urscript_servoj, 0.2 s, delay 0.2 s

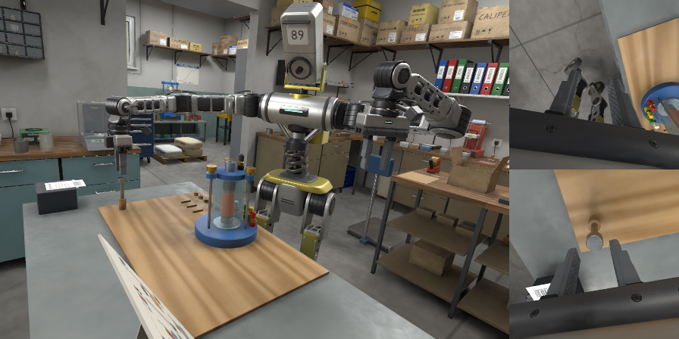R joints 86 48 -87 55 -92 88 28, 552 -414 1005, 0 1 -100, 37 93 0, 38. L joints 100 69 -79 104 -81 109 -108, 402 350 1151, 0 0 -100, 59 -81 0, 37. Torso joints 485. Base. Camera 1154 440 1301, -84 -47 -26, -51 86 9
servoj([1.4943, 0.8365, -1.5149, 0.9568, -1.6061, 1.5415, 0.4934]) # right
rq_move(166) # right
servoj([1.7522, 1.2109, -1.3866, 1.8076, -1.4184, 1.9007, -1.8794]) # left
rq_move(169) # left
set_torso([0.485])
set_base([0.000, 0.000, 0.0000])

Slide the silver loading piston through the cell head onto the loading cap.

servoj([1.4843, 0.8372, -1.5165, 0.9584, -1.6089, 1.5281, 0.4958]) # right
set_base([0.000, 0.000, -0.0001])
